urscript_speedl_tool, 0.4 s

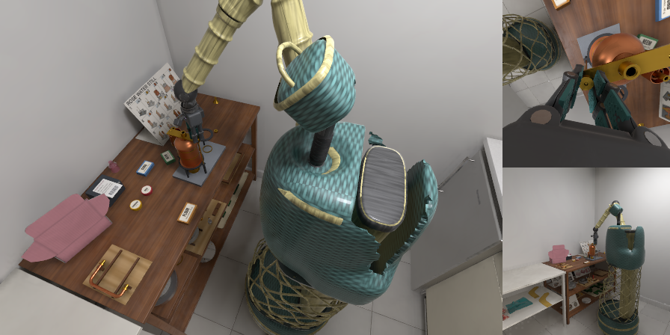R -251 804 822, 0 100 -1, -56 0 83, 21. Base. Camera 1091, -1 78 62, 100 1 0

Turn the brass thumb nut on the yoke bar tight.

speedl(in_tool([0.000, 0.000, 0.000, 0.00, -0.01, 0.03]), a=5)
rq_move(181)
set_base([0.000, 0.000, 0.000])
